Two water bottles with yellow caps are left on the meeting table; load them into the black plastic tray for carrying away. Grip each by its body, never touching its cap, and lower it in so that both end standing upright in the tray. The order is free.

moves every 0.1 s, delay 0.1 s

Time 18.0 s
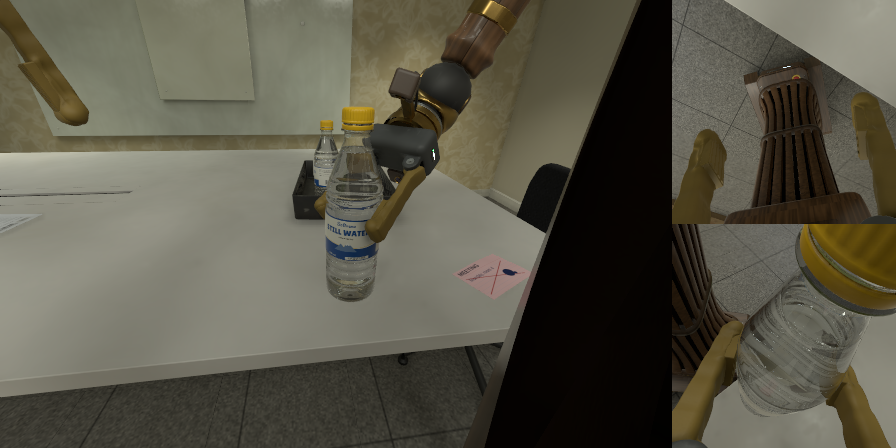C526 R503529313442558443429500571061e572431326 L443503288500600500561500579100e422440214

R508492560500517500500e496508506
R508491567501519500500e497510507
R509490570501520500500e497512508
R510489572501521500500e496513509
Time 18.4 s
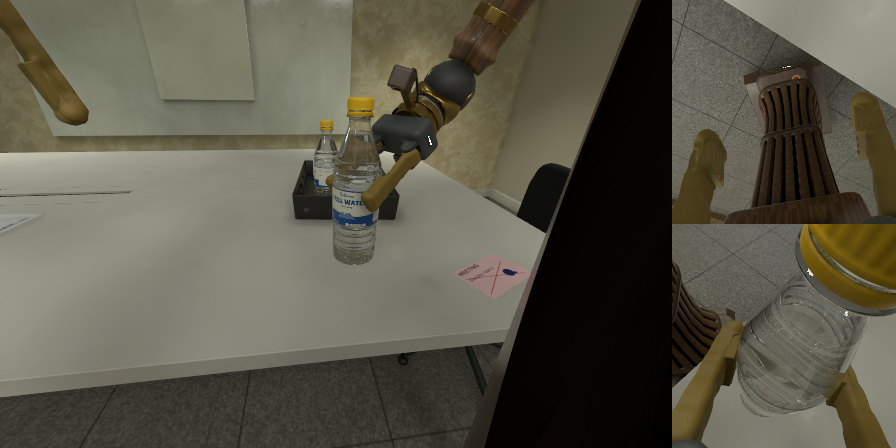C526 R505528331434558453442500582061e574432326 L443503288500600500561500579100e422440214

R511489572501521500500
R511489572500521500500
R511489572500521500500
R511489572500521500500
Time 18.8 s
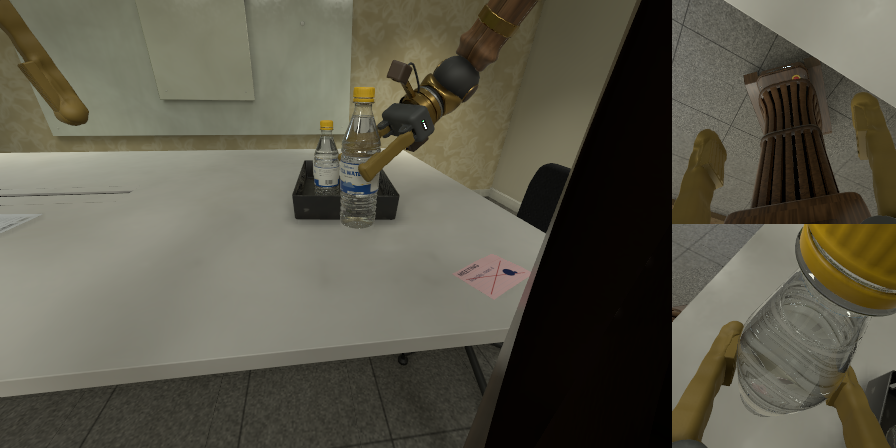C526 R508525357424558471464500593061e576434326 L443503288500600500561500579100e421440214

R512489572501521500500e486521515
R513489571501521500500
R513490571501521500500
R513491571501521500500
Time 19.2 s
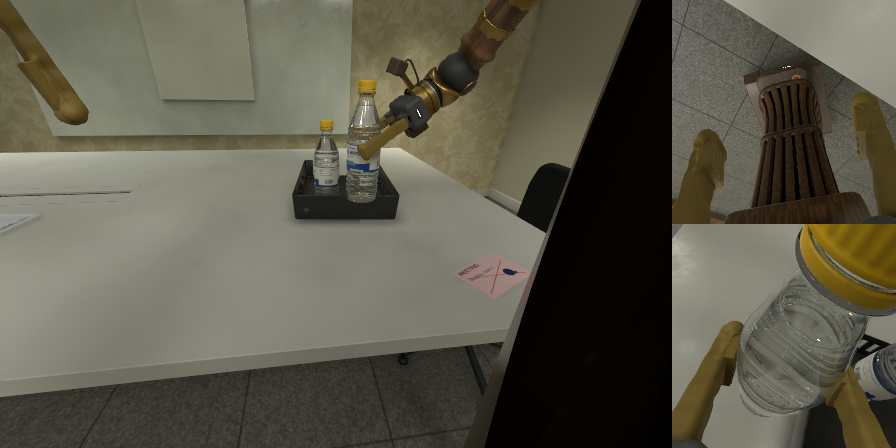C526 R511522380419558488486501599061e575439329 L443503288500600500561500579100e421440214

R514495570501521500500
R514500568501520500500
R513509558501518500500
R511520547501515500500
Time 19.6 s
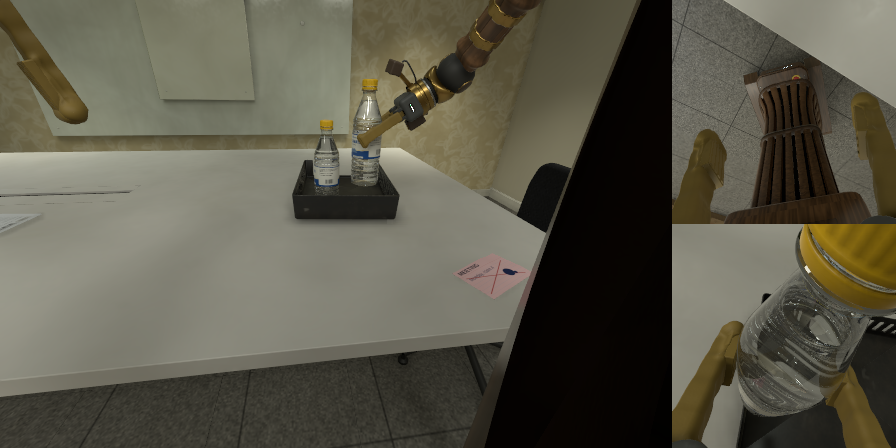C526 R515522403419558506508500600061e572447333 L443503288500600500561500579100e421440214

R508533531501511500500
R506543518501507500500
R505542507
R504534501
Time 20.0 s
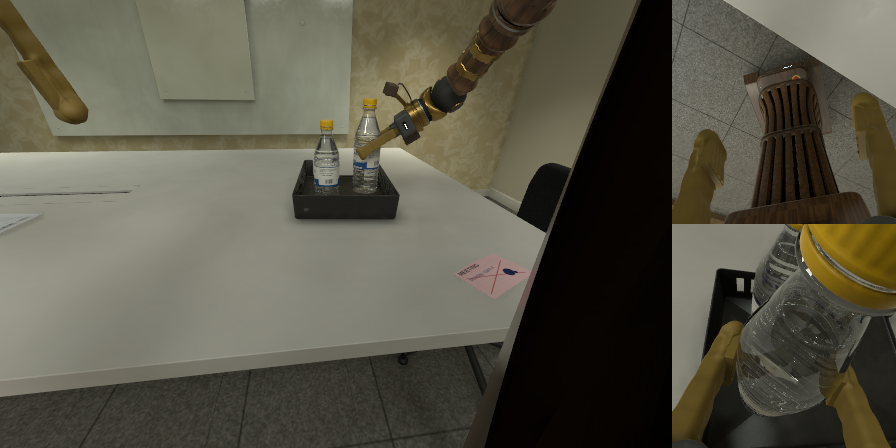C526 R517533415420558515518500598061e567461338 L443503288500600500561500579100e421440214

R503524497
R502516495
hold
R502502496
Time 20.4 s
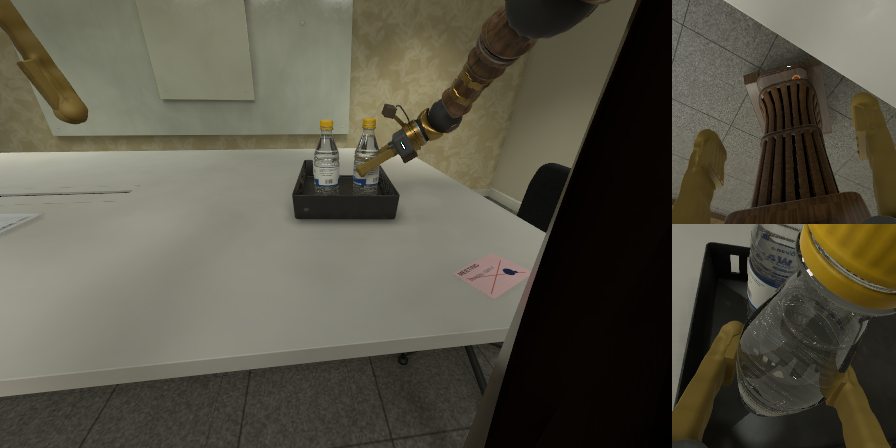C526 R517542415420558516519500598061e565470339 L443503288500600500561500579100e422440214

hold
hold
hold
hold
R502498496500501500539
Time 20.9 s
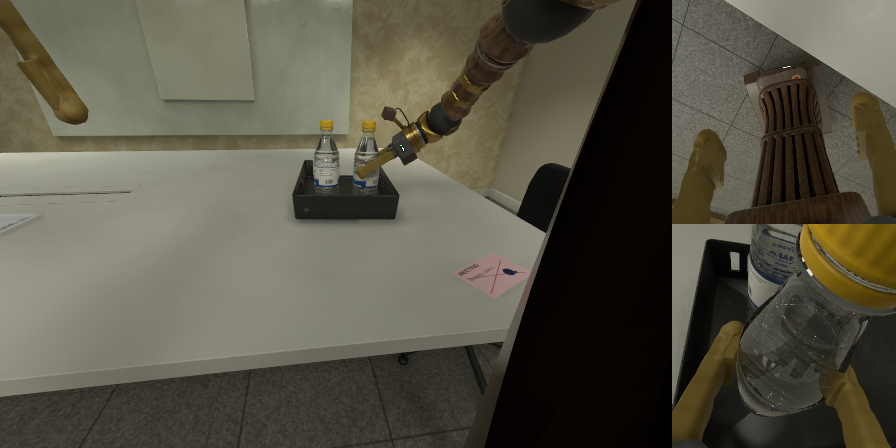C526 R517543415420558516519500598061e564471340 L443503288500600500561500579100e422440214

hold
hold
hold
hold
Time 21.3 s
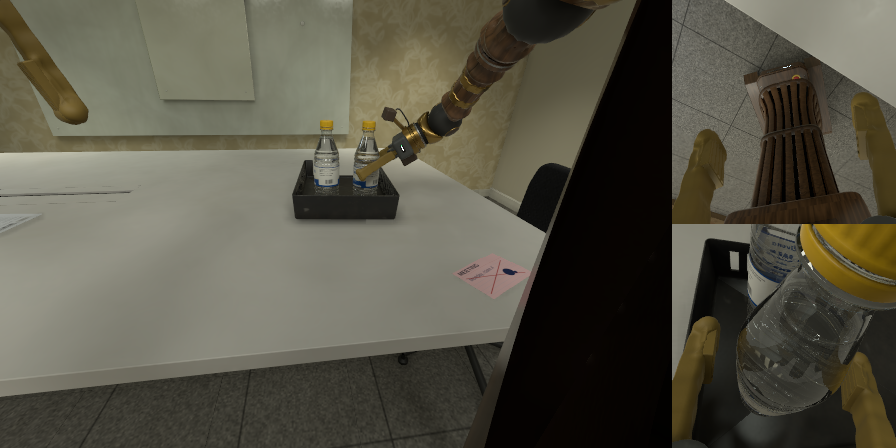C526 R517543415420558516520500598100e565471340 L443503288500600500561500579100e422440214

hold
R505494496
R512491494
R524483492e501493499
R539475489
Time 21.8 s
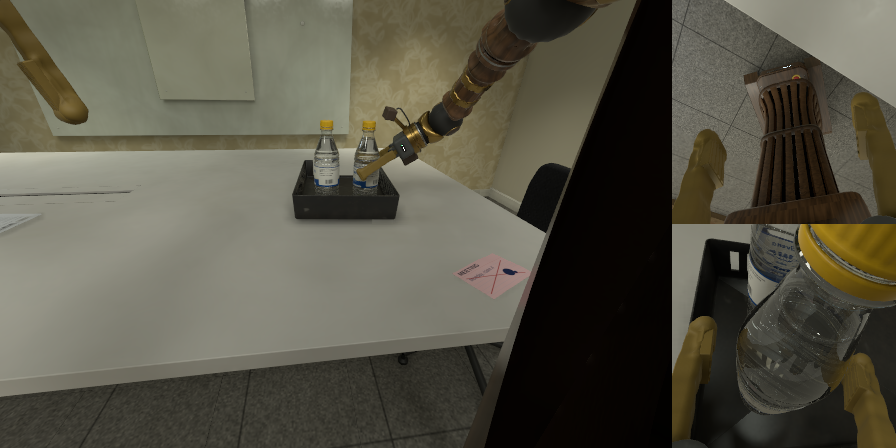C526 R518542415420558516520500598100e565470339 L443503288500600500561500579100e422440214

R550468487
R557465485
R553468485
R543474487
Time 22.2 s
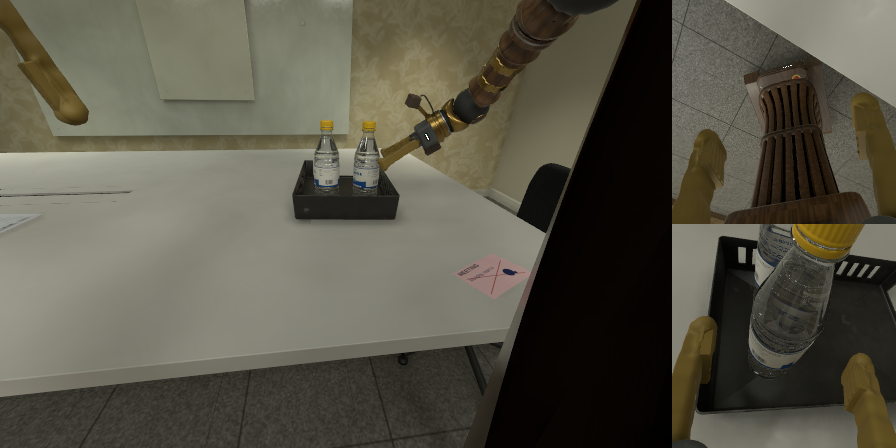C526 R529536413420558517520500598100e575463336 L443503288500600500561500579100e422440215

R528482490
R516489492
R507493494
hold
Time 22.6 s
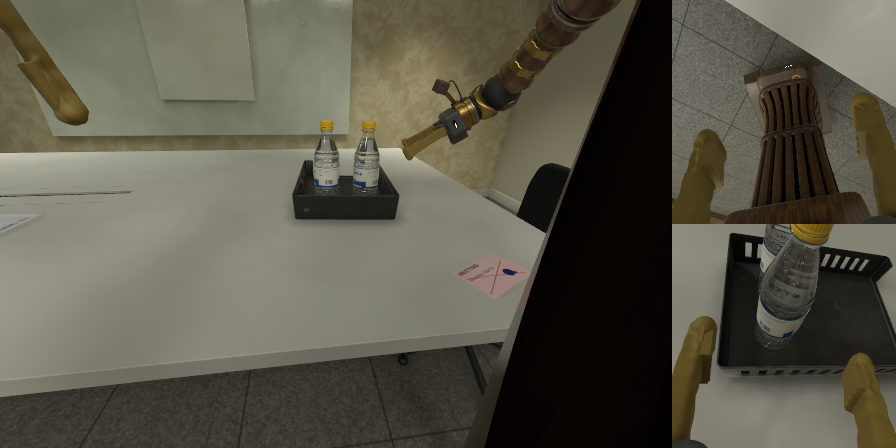C526 R542529411420558517520500598100e581460334 L443503288500600500561500579100e422440215

hold
hold
hold
hold
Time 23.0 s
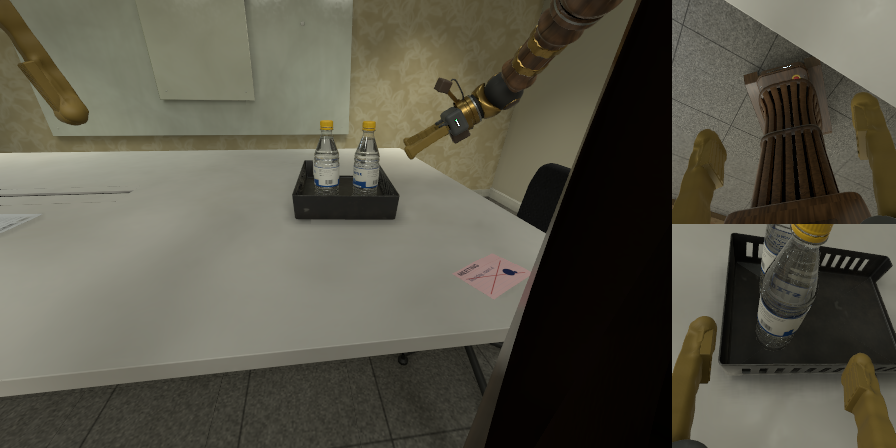C526 R543528410420558516520500598100e582460333 L443503288500600500561500579100e422440214

hold
hold
hold
R501497495
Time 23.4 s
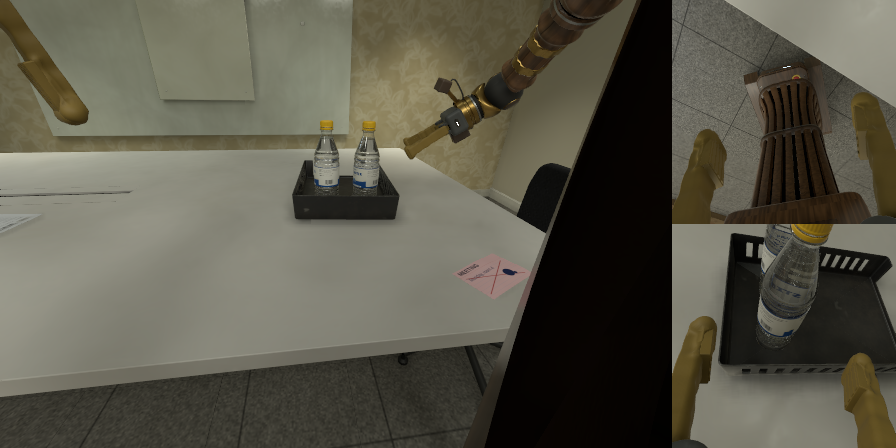C526 R543528410420558516520500598100e582460333 L443503288500600500561500579100e422440214

done
